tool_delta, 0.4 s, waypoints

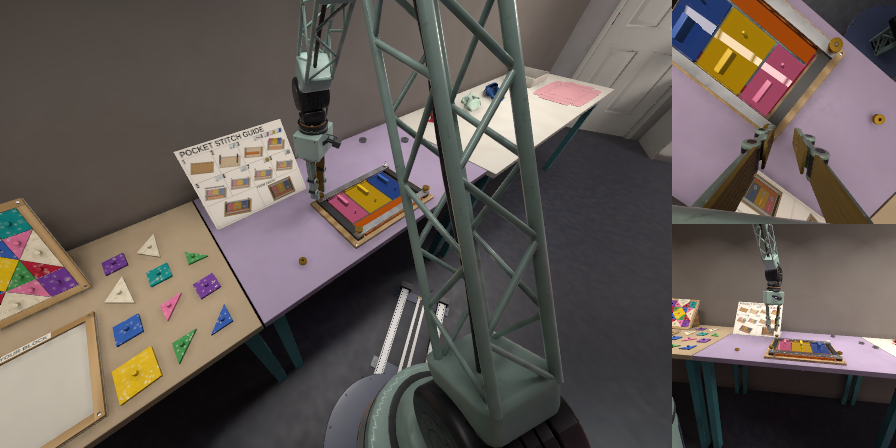R -68 588 709, 0 100 1, -37 1 -93, 37. Base. Head -13 48. Camera 705, 0 74 67, 100 0 0

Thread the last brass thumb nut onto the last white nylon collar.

R518600499499500443506 B500500500
